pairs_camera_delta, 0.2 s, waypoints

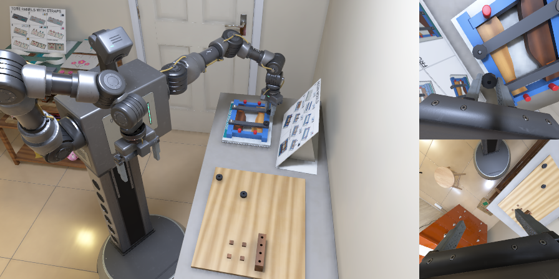R -205 80 1085, 1 74 67, 70 -49 52, 110. L 313 -146 1894, 0 75 67, -60 -53 60, 31. Base. Camera 1282, -1 -74 -67

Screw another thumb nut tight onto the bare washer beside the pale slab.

R: position x=+0 y=+1 z=+0 | L: position x=+14 y=-51 z=+62 rotation rx=+0.5 ry=-11.3 rz=-10.7 grip=-13 | base forward=+0 left=+0 turn_left=+0.0
